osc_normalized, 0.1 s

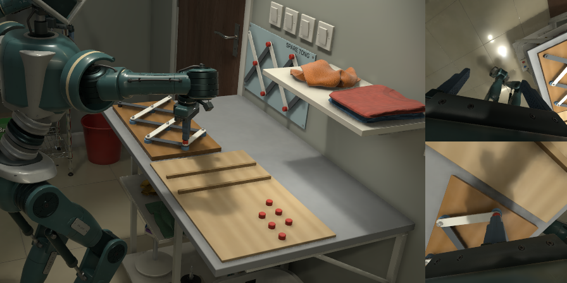R 395 -275 67, 0 0 -100, -94 -35 0, 0. L 331 358 254, 0 0 -100, 42 -91 0, 110. Base. Camera -917 -1443 862, 71 57 -42, 65 -76 7

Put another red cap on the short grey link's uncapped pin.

[-0.014, -0.051, 0.037, 0.000, 0.000, 0.000, 0.36, 0.000, 0.000, 0.000, 0.000, 0.000, 0.000, -1.00, 0.000, 0.000, 0.000]
